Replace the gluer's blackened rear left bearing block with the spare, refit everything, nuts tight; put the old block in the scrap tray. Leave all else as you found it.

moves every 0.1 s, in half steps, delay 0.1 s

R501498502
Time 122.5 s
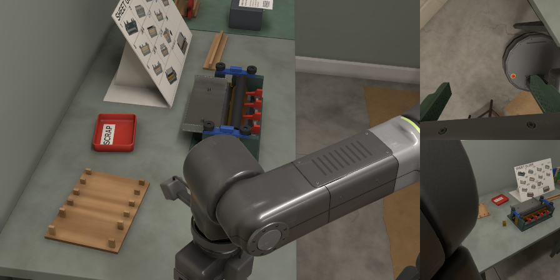C538 R512661369500600500566500575110e597575392

B502496501
B507487504
B515474508
B522462512
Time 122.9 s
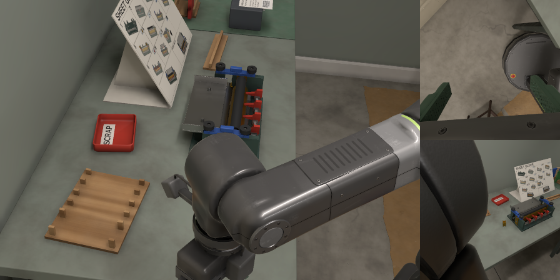C538 R514660372500600501565499576110e599575398

B527454514
B529449516
B530448517
B529451516
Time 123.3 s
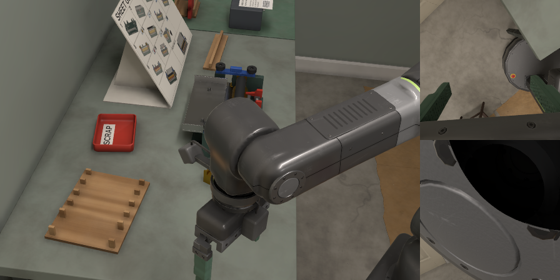C538 R519660392500600500561500579110e603575420

B525457513
B520466510
B513477507
hold
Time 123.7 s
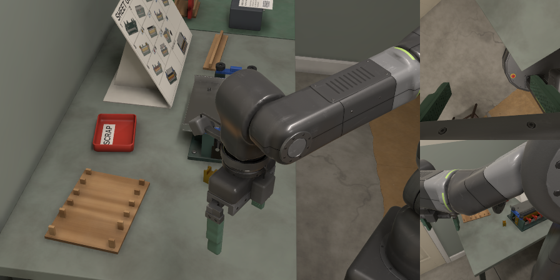C538 R522660406500600500559500581110e605575436

hold
hold
hold
hold
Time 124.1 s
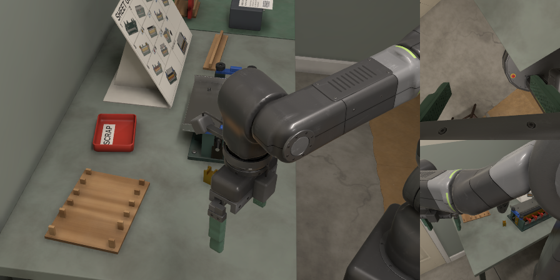C538 R522660405500600500559500581110e605575436

hold
hold
hold
R502504524500504500490
R500510551500510500500
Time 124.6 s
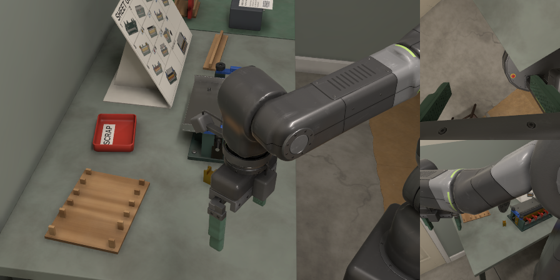C538 R522661406500600500559500581110e606575437

R495516583500518500500
R493520606500524500500
R493524619501526502500
R494524623501526502500
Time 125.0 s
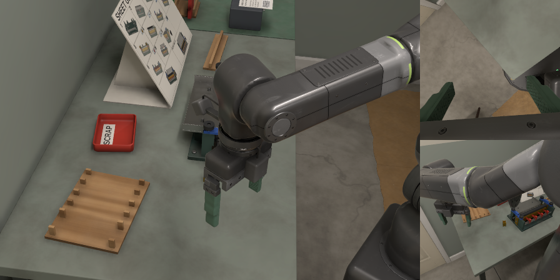C538 R520665428501600500572500570100e606575442

R492524622501526502500
R492524622500526500500
R492524622501526502500
R494524623503526500500
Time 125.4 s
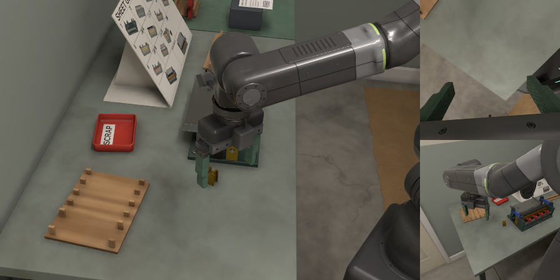C538 R518670450500600499582500557100e603575446

R494524623503526500500
R491524623501526502500
R491524623501526502500
R491524623503526500500
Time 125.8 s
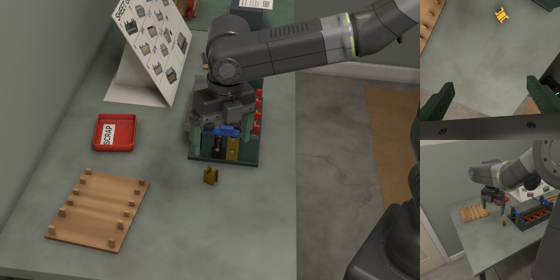C538 R516675476500600499592500540100e595577453

R494526623502526499500
R494524623500526500500
R491524623501526502500
R491524623503526500500
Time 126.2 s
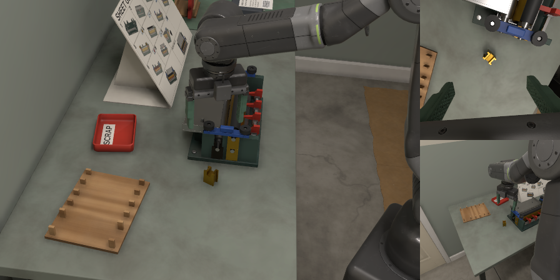C538 R513681505500600499598500520100e585582463

R491526623503526500500
R492526622501526502500
R494524620501526502500
R493522616502524499500
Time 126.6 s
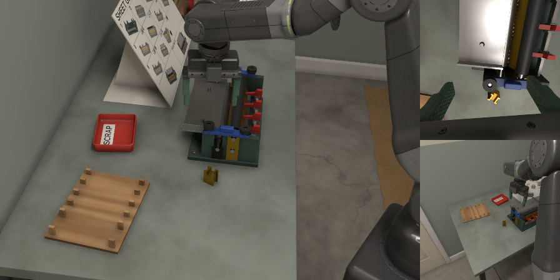C538 R511686527500600499600500503100e575589477

R494518592502520499500
R496512562501514502500
R499504531
hold
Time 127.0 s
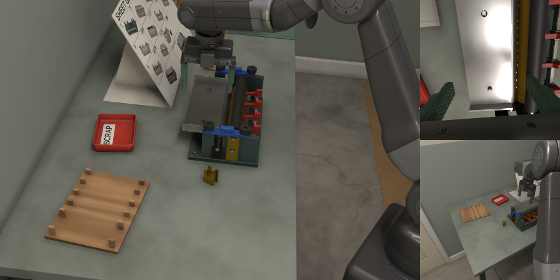C538 R509690545500600500599500490100e571595485

hold
hold
hold
hold
R504498499
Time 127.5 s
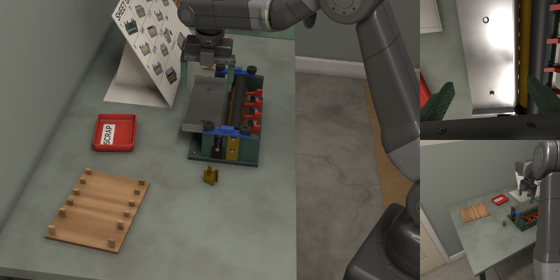C538 R509690545500600500600500490100e571595485

hold
hold
hold
R503512510
R504528517500502500500
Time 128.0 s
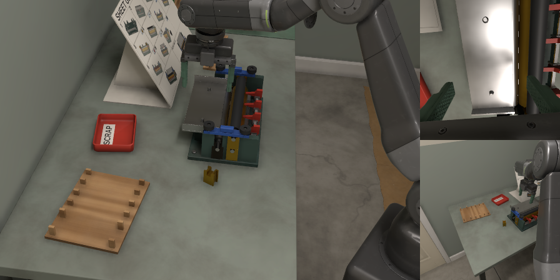C538 R510691546500600500600500490100e570595486

R505546522
R504554517500502500500
R503556510
R503548503
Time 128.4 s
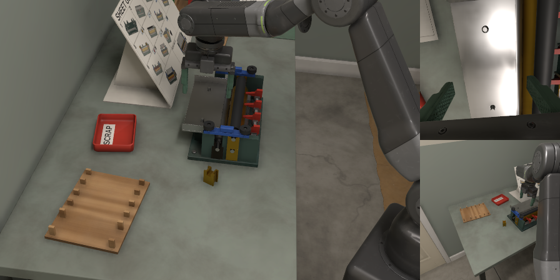C538 R510700549500600500599500489100e567600490

R503536500
R503524500
R503512500
hold
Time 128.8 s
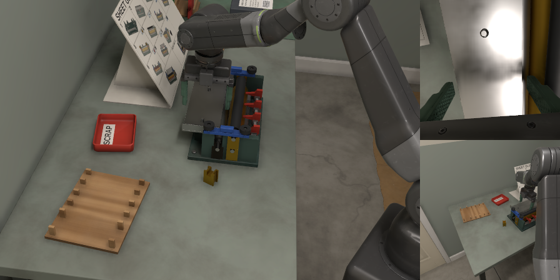C538 R510708549500600500599500489100e565602491

hold
R503498500500500500460
R503500500500500500460
R502500499500500500460
hold
R503498500500500500460
